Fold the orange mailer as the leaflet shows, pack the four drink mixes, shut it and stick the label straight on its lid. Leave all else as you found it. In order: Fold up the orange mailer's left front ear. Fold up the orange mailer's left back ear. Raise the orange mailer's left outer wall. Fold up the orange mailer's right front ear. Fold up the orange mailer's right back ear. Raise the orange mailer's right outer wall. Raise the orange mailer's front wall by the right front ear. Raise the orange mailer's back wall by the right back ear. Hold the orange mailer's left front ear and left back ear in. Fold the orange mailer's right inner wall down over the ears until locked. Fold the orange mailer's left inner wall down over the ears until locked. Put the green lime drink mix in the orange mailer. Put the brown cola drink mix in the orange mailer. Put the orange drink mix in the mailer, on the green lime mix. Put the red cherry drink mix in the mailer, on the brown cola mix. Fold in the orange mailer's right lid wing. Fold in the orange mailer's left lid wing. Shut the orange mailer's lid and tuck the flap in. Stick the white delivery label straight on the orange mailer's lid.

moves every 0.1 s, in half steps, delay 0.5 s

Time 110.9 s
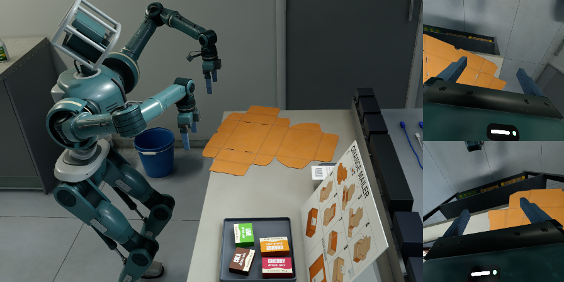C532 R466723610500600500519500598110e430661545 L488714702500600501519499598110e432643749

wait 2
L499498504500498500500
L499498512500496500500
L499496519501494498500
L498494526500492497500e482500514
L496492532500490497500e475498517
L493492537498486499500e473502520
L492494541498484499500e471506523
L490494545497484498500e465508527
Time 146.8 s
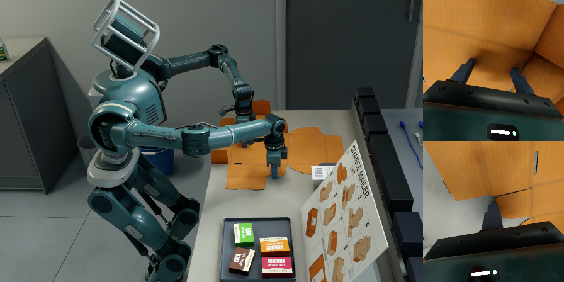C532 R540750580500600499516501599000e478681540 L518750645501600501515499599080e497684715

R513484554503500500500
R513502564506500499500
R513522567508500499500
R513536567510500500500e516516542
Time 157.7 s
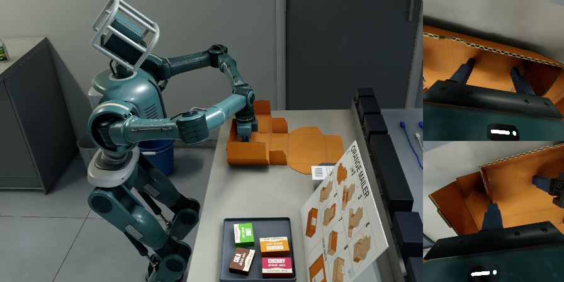C532 R517734604500600500515500599000e477669541 L518750644501600500515499599080e497684715

R611506480498500493500
R606518481498500493500
R595534483499500494500
R571562488
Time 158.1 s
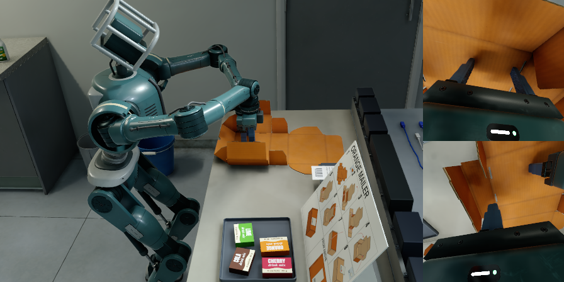C532 R525725601503600500515500599000e477665543 L518750644501600500515499599080e497684715

R548582493
R521576498
R504554501
R499528502
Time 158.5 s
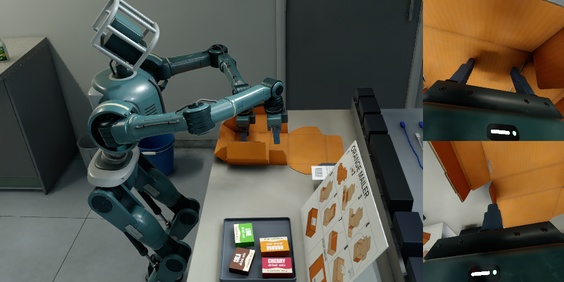C532 R547726598507600499515500599000e482670555 L518750644501600500515499599080e497684715

hold
R503504500
hold
R503504500
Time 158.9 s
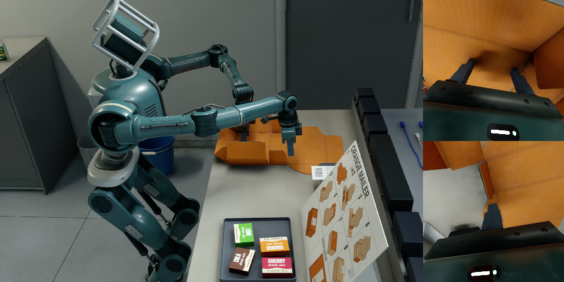C532 R557739596508600499515500599000e486679564 L518750644501600500515499599080e497684715

R499506502
R495506504
R493504502
R492498501
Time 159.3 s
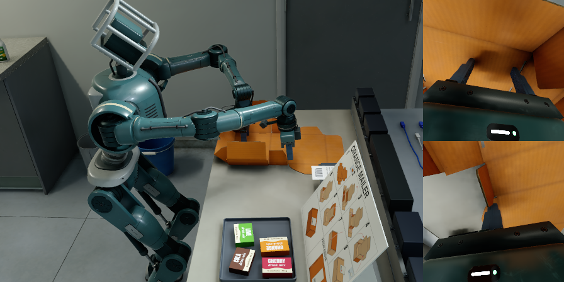C532 R556742596509600499515500599000e486681563 L518750644501600500515499599080e497684715

R484490501497500500500
R479478502497500498500
R472472504496500495500
R464472508495500494500
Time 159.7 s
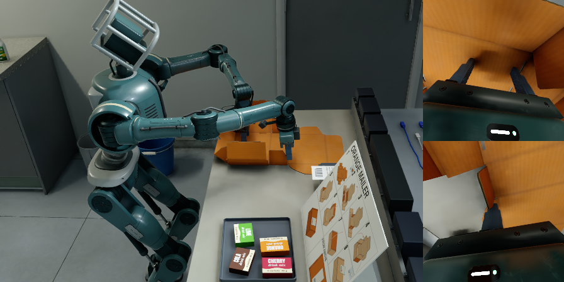C532 R555742596509600499515500599000e485680562 L518750644501600500515499599080e497684715

R455478511496500492500
R452484512494500491500e480462466
R448492514494500491500
R447500515495500489500
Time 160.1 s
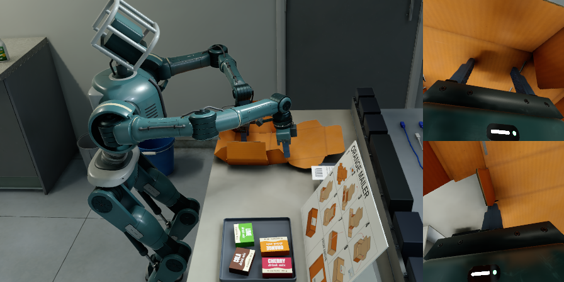C532 R553738596512599497516501599000e484677557 L518750644501600500515499599080e497684715

R447512518497500488500
R450518518497500488500
R454526516497500488500
R460532510498500489500
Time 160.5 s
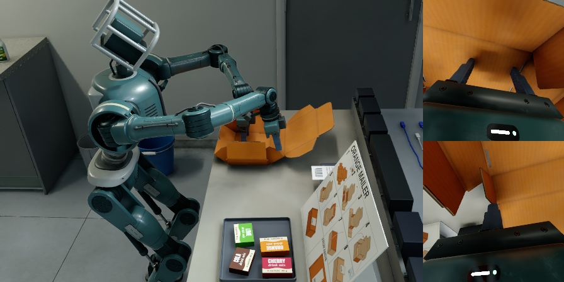C532 R545731598521598494516503599000e480669549 L518750644501600500515499599080e497684715

R474532505499500494500
R489528502
R498524499499502502500
hold
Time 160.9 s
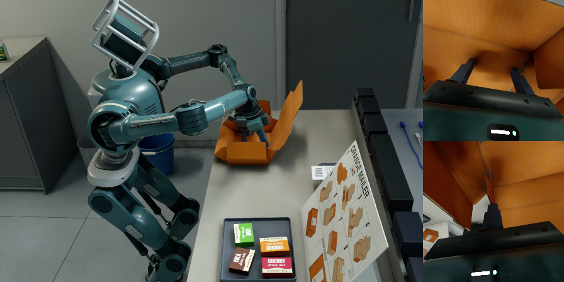C532 R534730601532594491517504599000e477664544 L518750644501600500515499599080e497684715

hold
R505520496 L499520502500500503460
L498496503500500503460
R505522496 L495466504499500502460
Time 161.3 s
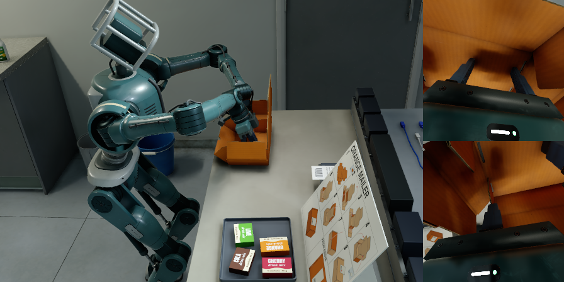C532 R527733603538592490517504598000e476663543 L518750644501600500515499599080e497684715

R505524496 L494430505497500500460
L486410512500500500460e490454517
L480408520500500500460e485450524
L481428523500500500462e484462525
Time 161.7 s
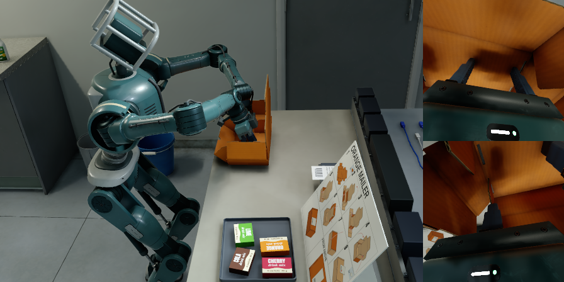C532 R527734603538592489518504598000e476663543 L518750644501600501515499599076e497684715

L485454527e484478528
L488478543e479490539
L488492561
L487502568
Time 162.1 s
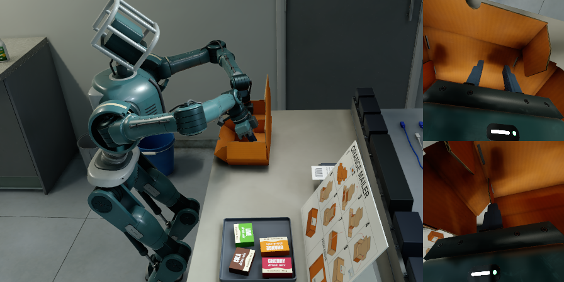C532 R527734603538592489518504598000e476663543 L516738646500600500515500599038e495678718

L491508560
L498516536
L505524514
L521522498
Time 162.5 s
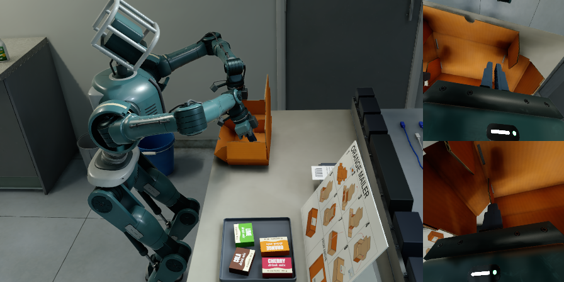C532 R527734603538592489518504598000e476663543 L512726652501600500515500599002e491673725

L536516494
L546514492
L550518489
L549524487
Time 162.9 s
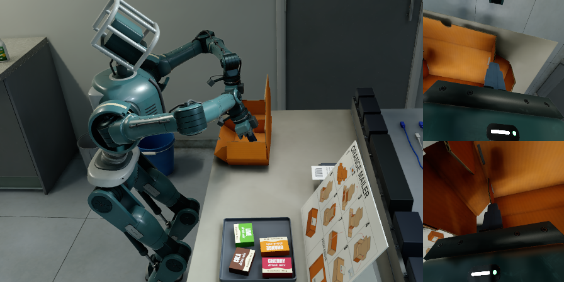C532 R527734603538592489518505598000e476663543 L509727664501600500515500599000e485675735

L547526487
L541528488e514504478
L537530490
L527530490
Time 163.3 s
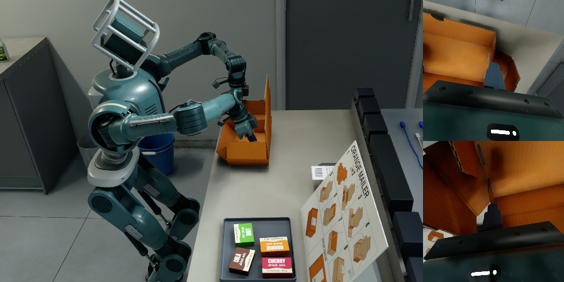C532 R527734603538592489518505598000e476663543 L515730664500600500515500599000e487676733

R504522498 L519528494
R504516498 L510524497
R504506498 L504520498
R504496498
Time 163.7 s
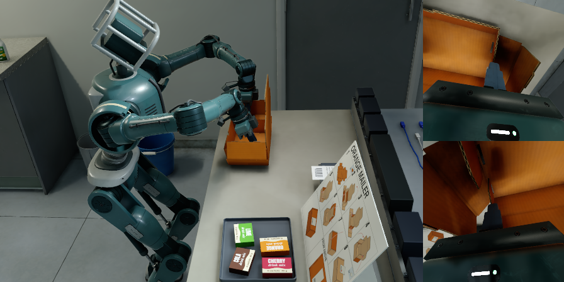C532 R527734603538592489518505598000e476663543 L524734661500600500515500599000e490678728

R504484498 L503520500
hold
R503494500
hold
